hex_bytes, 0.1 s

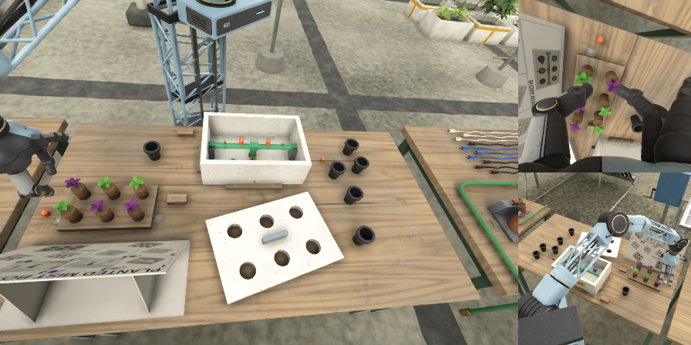R -470 559 339, -1 100 5, -29 -5 95, 39, tips 0 -32 176, 30 125 157, 0 30 178, -30 125 157. Camera 716, 10 81 58, 99 -12 0

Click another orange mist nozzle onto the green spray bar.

8F37C98BE8077F28A9BE5800800800800800800800800800800800800
